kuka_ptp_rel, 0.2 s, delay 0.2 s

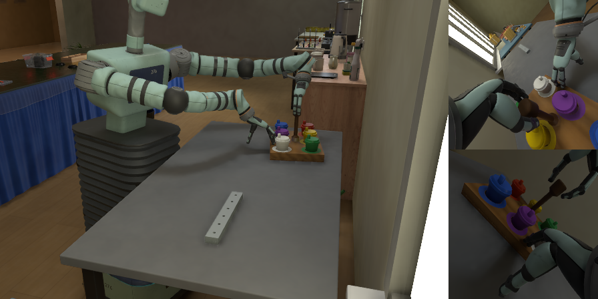R joints 93 -1 -77 61 64 -73 84, 517 223 43, 2 1 -100, 88 47 3, 81, tips 13 -10 103, 18 89 104, 3 89 105. L joints 72 61 -37 60 134 -100 -27, 621 331 164, 0 0 -100, -37 93 1, 39, tips 14 -13 105, 21 -65 106, 6 -65 106. Torso joints 186. Base. Camera 1241 -1113 575, -52 78 -35, 83 56 0

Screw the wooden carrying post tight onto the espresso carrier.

R: PTP_REL {A1 0.00, A2 -0.04, A3 0.01, A4 -0.12, A5 0.01, A6 0.06, A7 -0.09}
L: PTP_REL {A1 0.40, A2 4.58, A3 -5.17, A4 10.61, A5 -16.59, A6 8.11, A7 29.63}
L: GRIP(41.7)
